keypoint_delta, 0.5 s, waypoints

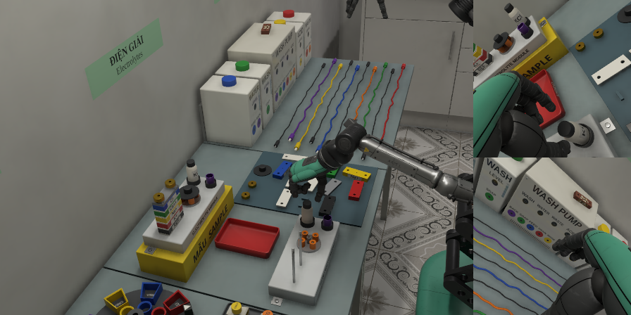R 389 590 1679, 0 100 0, -94 0 35, 96, tips 15 -12 123, 21 106 124, 4 106 125, -13 107 122, -28 104 102. L 108 800 1001, 0 100 2, 93 1 -37, 25, tips 15 -19 125, 15 -76 127, 6 -42 79, -10 -39 68, -21 -39 59. Base. Camera 929, -5 56 83, 100 8 0

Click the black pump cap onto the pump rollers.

R500500500 L500500500566501474434500526t501531498i506470497m498436546r498435555l492437544 B500500500
